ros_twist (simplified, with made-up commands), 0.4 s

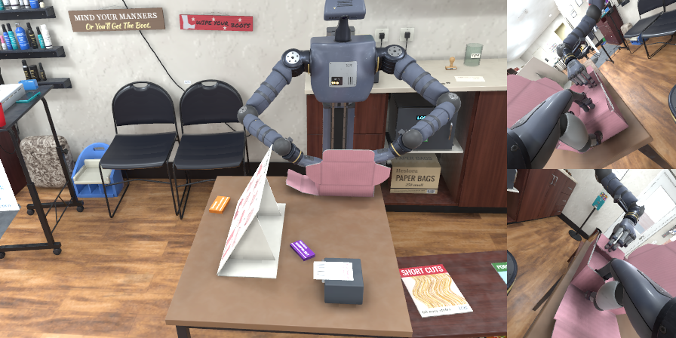R 504 -114 820, 1 25 -97, 0 97 25, 0, tips 14 41 124, 24 53 126, 5 53 124, -10 43 56, -22 42 51. L 523 88 859, 0 -24 -97, 4 97 -24, 49, tips 15 -22 124, 24 -84 126, 6 -87 125, -10 -41 63, -21 -40 57. Base. Camera 2164 -157 1828, -86 -12 -49, -10 99 -6

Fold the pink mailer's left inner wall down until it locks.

right_twist: {linear: {x: 0.000, y: 0.000, z: 0.000}, angular: {x: 0.00, y: 0.00, z: 0.00}}
right_gripper: {position: 0.000}
right_thumb: {thumb_x: 0.001, thumb_y: -0.002, thumb_z: 0.000}
right_index: {index_x: 0.000, index_y: -0.005, index_z: -0.003}
right_middle: {middle_x: 0.000, middle_y: 0.000, middle_z: 0.000}
right_ring: {ring_x: 0.000, ring_y: 0.000, ring_z: 0.000}
right_little: {little_x: 0.000, little_y: 0.000, little_z: 0.000}
left_twist: {linear: {x: 0.000, y: -0.018, z: 0.032}, angular: {x: 0.00, y: 0.00, z: 0.00}}
left_gripper: {position: 0.032}
left_thumb: {thumb_x: 0.000, thumb_y: 0.000, thumb_z: 0.000}
left_index: {index_x: 0.000, index_y: 0.000, index_z: 0.000}
left_middle: {middle_x: 0.000, middle_y: 0.000, middle_z: 0.000}
left_ring: {ring_x: 0.000, ring_y: 0.000, ring_z: -0.005}
left_little: {little_x: -0.001, little_y: 0.000, little_z: -0.005}
cmd_vel: {linear: {x: 0.000, y: 0.000}, angular: {z: 0.000}}
